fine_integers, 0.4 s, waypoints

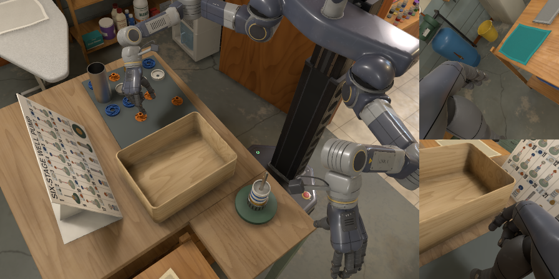R 525 -315 143, -21 38 -90, 87 49 0, 43, tips 15 7 124, 15 86 125, 7 43 74, -10 40 66, -21 39 59. L 556 437 331, -1 0 -100, -50 -87 0, 96, tips 15 12 123, 21 -106 124, 4 -106 125, -13 -107 122, -28 -104 102. Base. Camera 965 438 1126, -42 -41 -81, -74 67 5
52544,-31474,14310,-13786,-23703,-3169,4270,1509,712,12445,1482,8621,12532,658,4344,7445,-973,4044,6579,-2140,3939,5909,55612,43675,33073,30347,-8073,-97,9600,1506,1198,12309,2108,-10568,12423,399,-10622,12529,-1253,-10687,12155,-2815,-10439,10221,0,0,0

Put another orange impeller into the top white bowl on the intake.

53583,-38644,9594,-13548,-23877,-3051,4288,1504,638,12446,1485,8638,12532,659,4345,7456,-983,4088,6525,-2137,3970,5903,55628,43637,33120,30344,-8074,-100,9600,1506,1198,12309,2108,-10568,12423,399,-10622,12529,-1253,-10688,12155,-2814,-10439,10221,2,-2,0
